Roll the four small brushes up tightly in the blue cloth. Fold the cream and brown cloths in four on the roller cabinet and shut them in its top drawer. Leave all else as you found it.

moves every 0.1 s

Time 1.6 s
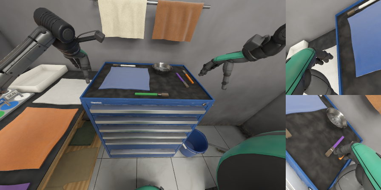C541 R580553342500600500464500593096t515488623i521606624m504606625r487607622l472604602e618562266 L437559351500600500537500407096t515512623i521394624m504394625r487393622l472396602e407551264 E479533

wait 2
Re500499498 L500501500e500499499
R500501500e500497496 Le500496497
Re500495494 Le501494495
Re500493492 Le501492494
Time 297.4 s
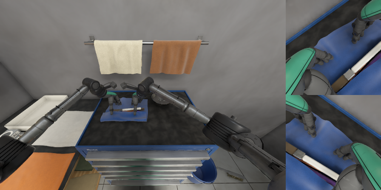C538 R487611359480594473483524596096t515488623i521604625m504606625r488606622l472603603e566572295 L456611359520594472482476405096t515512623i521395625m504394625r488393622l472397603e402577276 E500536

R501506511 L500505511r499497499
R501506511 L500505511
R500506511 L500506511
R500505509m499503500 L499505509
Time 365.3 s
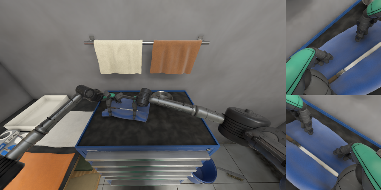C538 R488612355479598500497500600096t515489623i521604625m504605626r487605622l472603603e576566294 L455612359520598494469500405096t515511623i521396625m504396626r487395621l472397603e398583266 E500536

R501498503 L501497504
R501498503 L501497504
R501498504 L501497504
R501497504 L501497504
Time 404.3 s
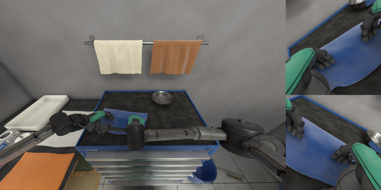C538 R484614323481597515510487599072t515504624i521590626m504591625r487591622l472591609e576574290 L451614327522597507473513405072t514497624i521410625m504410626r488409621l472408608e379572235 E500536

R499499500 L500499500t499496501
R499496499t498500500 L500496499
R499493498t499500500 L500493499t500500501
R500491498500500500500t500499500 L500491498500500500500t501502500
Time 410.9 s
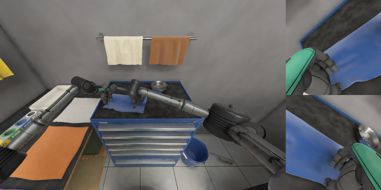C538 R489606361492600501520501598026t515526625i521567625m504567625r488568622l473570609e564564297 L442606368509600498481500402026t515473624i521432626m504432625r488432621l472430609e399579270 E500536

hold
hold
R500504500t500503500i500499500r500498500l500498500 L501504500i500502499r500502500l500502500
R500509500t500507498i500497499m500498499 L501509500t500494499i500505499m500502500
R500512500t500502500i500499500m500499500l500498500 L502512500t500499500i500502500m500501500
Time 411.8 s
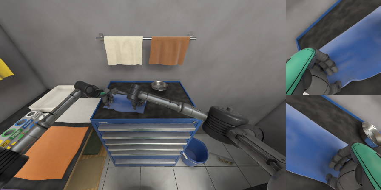C538 R489612361492600501520501598014t516535623i521563624m504565624r488566622l472568609e564567296 L443612368509600498481500402020t515470624i521436625m504434625r488434621l472432609e400581270 E500536

R500511500m500501501 L501510500t500502500i500499500m500500501
R500507500t500497501 L501507500
Li500497501m500499500
Lt500502501
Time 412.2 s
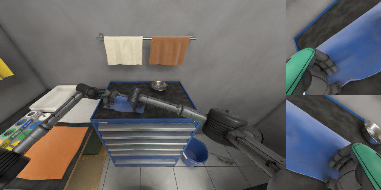C538 R489615361491600502520500598021t515529624i521565625m504565625r488566622l472568609e564568296 L443615368509600498481500402021t515471624i521435626m504435625r488434621l472432609e400582269 E500536

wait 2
R500501500
L500501500
R500502500t500499500 L500502500
hold
L501502500t500501500m500499501
hold
Ri500500501
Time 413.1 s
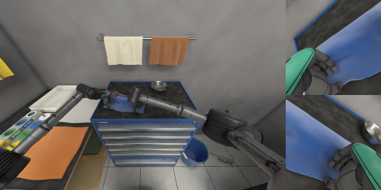C538 R489615362491600502520500598021t515529624i521565625m504565625r488566622l472568609e564569296 L443615368508600498481500402021t515472624i521435626m504435625r488434621l472432609e400582269 E500536

Rt500499501 L500502499m500498501
Rm500501501
Rt500501501i500497500m500498501r500497500l500497500 L500502500t500498500i500503500m500502501r500502500l500503500
R500502501t500505500i500494500m500496501r500495500l500495500 Lt500495500i500506500m500505500r500505500l500505500
Rt500506500i500493500m500495500r500495500l500495500 L501503501l500505500
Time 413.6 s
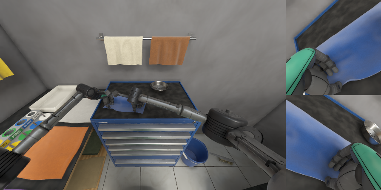C538 R489615362491600502520500598018t515530625i521563626m504563626r488563622l472566609e564569296 L443615368509600499481500402018t515470624i521438626m504437625r488436621l472435609e400582269 E500536

R500503502t500507500i500493500m500494500r500495500l500495500 L501503501t500495500i500506500m500505500r500505500l500505500
Rt500506500i500493500m500495500r500495500l500495500 L500503502t500496500i500506500m500504500r500505500l500505500
R500502502t500506499i500493499m500495500r500495500l500494500 L500503502t500496500i500506500m500504501r500505500l500505500
Rt500507499i500492499m500495500r500494500l500494500 Lt500495500i500507499m500504500r500505500l500506500
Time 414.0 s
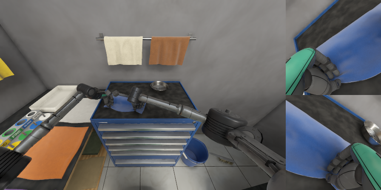C538 R489615362491600502520500598003t515537625i521555626m504556625r488557622l472559609e564568296 L443615369509600499481500402006t515465624i521445626m504443625r488442622l472441609e401582270 E500536

R500502502t500506499i500493498m500495500r500494500l500494500 L500503501t500495500i500507499m500504500r500505500l500506500
R500502502i500493498m500495500r500494500l500494500 L500503501t500495500i500506499m500504500r500505500l500506500
R500503502t500502499i500497499m500495500r500494500l500494500 L501503502i500506498m500504500r500505500l501506500
R500503502m500495500r500495500 Lt500498499m500504500r500505500
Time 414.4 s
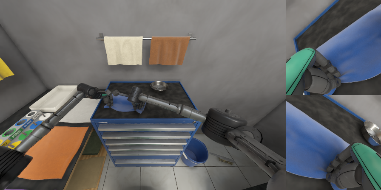C538 R489615363491600502520500598000t515537625i521552626m504551625r487550622l472552610e563568296 L444615370509600498481500402001t515464626i521448626m504448625r488448622l472448610e401582271 E500536

R500502502t500508498i499496499m500499500 L500503502i500503499m500505500r500505500
Rt501517495i499492497m500498498 L500503502500500500500i499502499m500505500
R501503501t502525491i499488495m501497497 Lt501487496i499505498m500500499
Rt503526489i499487494m501495497 Lt502478493i499508497m500501498
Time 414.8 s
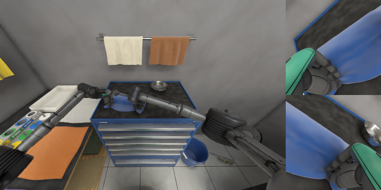C538 R489615363491600502520500598000t515538625i521551626m504550625r487547622l472549609e563568296 L444615370508600499480500402000t515466625i521449625m504452625r487453622l473451609e401582271 E500536

Rt502525490 Lt503472489i499512495m501503497
hold
hold
Lt502474490
R500501502 L500501501
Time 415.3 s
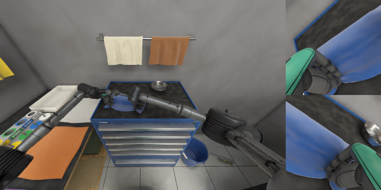C538 R489615363491600502520500598000t516539625i522552626m505550625r487547622l472549609e563568296 L444615370508600499481500402000t516463625i522449626m505449625r488453622l473451609e402582271 E500536

R500498503 L500498502
R500495503 L501495503
R500493503 L501493503
R500491503 L501492503
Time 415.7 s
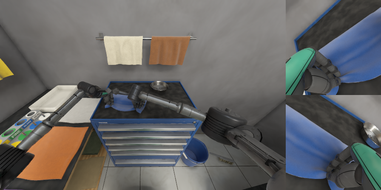C538 R489613364491600502520500598000t516540625i522552626m505550625r487547622l472549609e563568296 L444613371508600498481500402000t516462625i522448626m505449625r488453622l473451609e402581271 E500536

R500491502500500499500 L501491502
R500491502 L501491502
R500492503 L501491503
R501492505 L501492504
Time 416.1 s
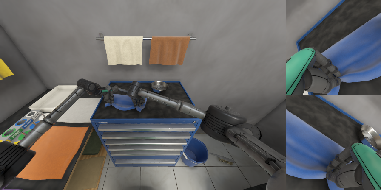C538 R489610365492600502520500598000t516540625i522552626m505550625r487547622l472549609e562566297 L444610372509600498481500402000t516462625i522448626m505449625r488453622l473451609e402580273 E500536

R501492506 L502493505
R502493507 L502493506
R502493507 L502492508
R502493507 L501493508
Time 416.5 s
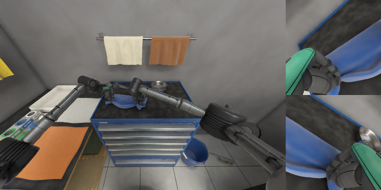C538 R490607368492600501520500598000t516540625i522552626m505550625r487547622l472549609e562565298 L445607375509600498481500402000t516462625i522448626m505449625r488453622l473451609e404579276 E500536

R501492508 L502493508
R501493508 L502494508
R501494508 L502493508
R502496508 L501495508
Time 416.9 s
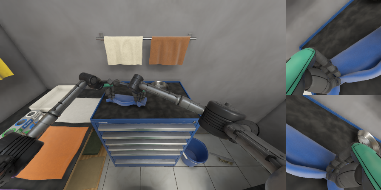C538 R490605371492600501520500598000t516540625i522552626m505550625r487547622l472549609e561563298 L446605378509600498481500402000t516462625i522448626m505449625r488453622l473451609e406577279 E500536

R502498508 L501497508
R501499508 L502499508
R502500508 L502500508
R502500508 L502501508
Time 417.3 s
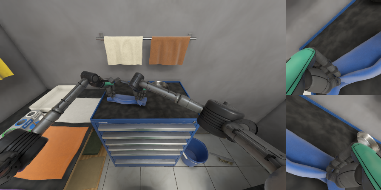C538 R491604375492600501520500598000t516540625i522552626m505550625r487547622l472549609e559562299 L446605381509600498481500402000t516462625i522448626m505449625r488453622l473451609e409576281 E500536

R502501508 L502501508
R501501508 L502501507
R501501508 L501502507
R501501508 L501501508
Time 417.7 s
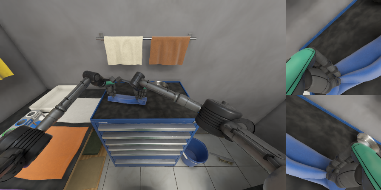C538 R492605378492600501520500598000t516540625i522552626m505550625r487547622l472549609e558562299 L447605384509600498481500402000t516462625i522448626m505449625r488453622l473451609e411575283 E500536

R502501508 L501501508
R502501506 L502500506
hold
hold
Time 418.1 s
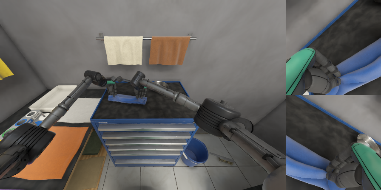C538 R492605380492600501520500598000t516540625i522552626m505550625r487547622l472549609e556561299 L448606386509600498481500402000t516462625i522448626m505449625r488453622l473451609e413575285 E500536

hold
hold
R500503500 L500502500
R500505500 L500505501
R500506500 L500507500
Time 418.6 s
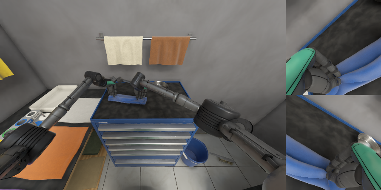C538 R492607380492600501520500598000t516540625i522552626m505550625r487547622l472549609e556562299 L447607387509600498481500402000t516462625i522448626m505449625r488453622l473451609e413575285 E500536

R500505500 L500506500
hold
R500501499
hold
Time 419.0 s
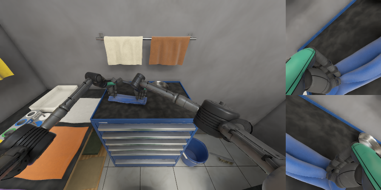C538 R492608380492600502520500598000t516540625i522552626m505550625r487547622l472549609e556562299 L447608387509600498481500402000t516462625i522448626m505449625r488453622l473451609e413575285 E500536

hold
hold
hold
R500501500 L500501500
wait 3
L500501500
hold
hold
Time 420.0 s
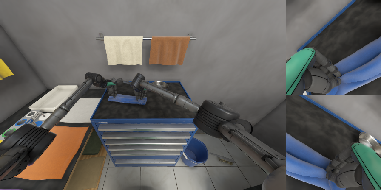C538 R492608380492600502520500598000t516540625i522552626m505550625r487547622l472549609e556562299 L447608387509600498481500402000t516462625i522448626m505449625r488453622l473451609e413575285 E500536

R500501500
L500501500
hold
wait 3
R500500499500499500500 L500501498
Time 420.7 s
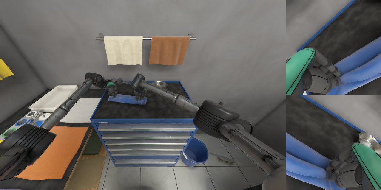C538 R492608380492600502520500598000t516540625i522552626m505550625r487547622l472549609e556562299 L447608387509600498481500402000t516462625i522448626m505449625r488453622l473451609e413575285 E500536

R500501495 L500501493500499500500
R500501492500499500500 L500500490
R500501491500499500500 L500500489500498500500
R500500491500498500500 L499500489
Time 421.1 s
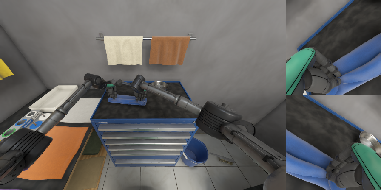C538 R492609377492600502518500598000t516540625i522552626m505550625r487547622l472549609e558563298 L447609383509600499483500402000t516462625i522448626m505449625r488453622l473451609e411577282 E500536

R500500491500498500500 L500501489
R500500491500498500500 L500500489500499500500
R500500491 L500501489500498500500
R501500491500499500500 L500500489
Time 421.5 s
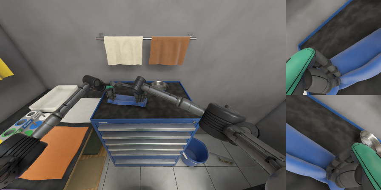C538 R492609373492600502516500599000t516540625i522552626m505550625r487547622l472549609e561565298 L447609378509600499485501401000t516462625i522448626m505449625r488453622l473451609e408579279 E500536

R500501491499498500500 L501501488499499500500
R500501492 L500500488499498500500
R500501492500498500500 L500502489
R500500491 L500501489500499500500
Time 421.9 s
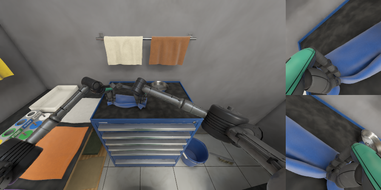C538 R492609370492600501513500599000t516540625i522552626m505550625r487547622l472549609e563566297 L447609374508600499486500401000t515462625i522448626m505449625r488453622l473451609e406580276 E500536

R500501491500498500500 L500501489500499500500
R500501491 L500501489500498500500
R501501491 L500501489
R500501491500499500500 L500501488500498500500
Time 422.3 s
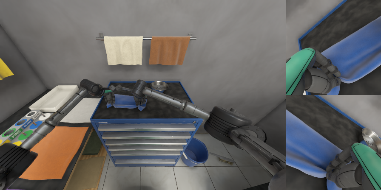C538 R492609366492600501512500599000t516540625i522552626m505550625r487547622l472549609e566567296 L447610369508600499489500401000t515462625i522448626m505449625r488453622l473451609e403582272 E500536

R500501491500498500500 L500501489
R499501491 L500502489
R500501491500498500500 L500501489499499500500
R500501491 L500501488499498500500
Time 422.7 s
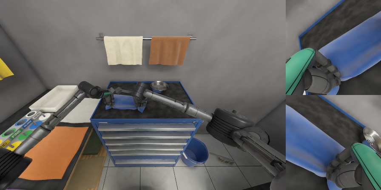C538 R492610363492600501509500600000t516540625i522552626m505550625r487547622l472549609e568568295 L447611365508600499491500400000t515462625i522448626m505449625r488453622l473451609e401583269 E500536

R501501491499498500500 L500501489
R500500491 L500501489500499500500
R500500491500498500500 L500501489500498500500
R500501491 L500501489
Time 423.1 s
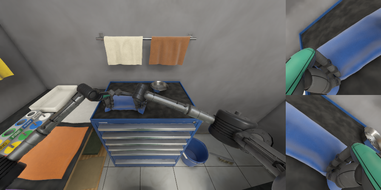C538 R492610359492600501507500600000t516540625i522552626m505550625r487547622l472549609e570569295 L447611360508600500493500400000t515462625i522448626m505449625r488453622l473451609e399583266 E500536

R501502491500499500500 L500501488
R500501491500499500500 L500501488500499500500
R500501491500498500500 L500501489500498500500
R500501493 L500501491
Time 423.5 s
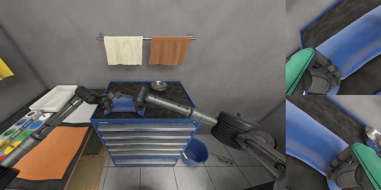C538 R492611356492600501505500600000t516540625i522552626m505550625r487547622l472549609e571570294 L447611356508600500495500400000t515462625i522448626m505449625r488453622l473451609e397584263 E500536

L500501495
hold
hold
hold
hold
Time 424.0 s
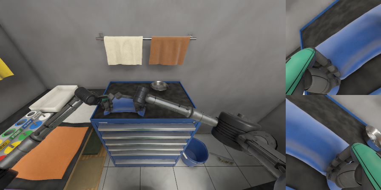C538 R492611355492600500505500600000t516540625i522552626m505550625r487547622l472549609e572570293 L447612355508600500495500400000t515462625i522448626m505449625r488453622l473451609e396584262 E500536

R500495502 L501495502
R500490504 L501490505
R500487506 L501486507
R500487506 L500487507
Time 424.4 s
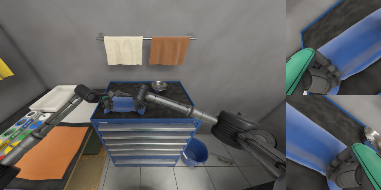C538 R492608357492600500505500600000t516540625i522552626m505550625r487547622l472549609e571569294 L448609357508600500495500400000t515462625i522448626m505449625r488453622l473451609e397583264 E500536

R501487506 L500487506
R501487505 L500487506
R501487506500501501500 L500486507
R500487507 L500487508
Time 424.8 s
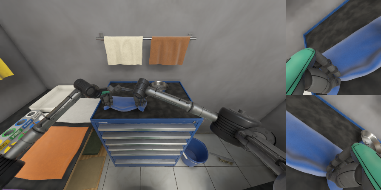C538 R492603359491600500505500600000t516540625i522552626m505550625r487547622l472549609e571567295 L448604360508600500495500400000t515462625i522448626m505449625r488453622l473451609e399582267 E500536

R500487509 L501487509
R500487511 L501487511
R501487512 L501487512
R501487513 L501487514500501500500
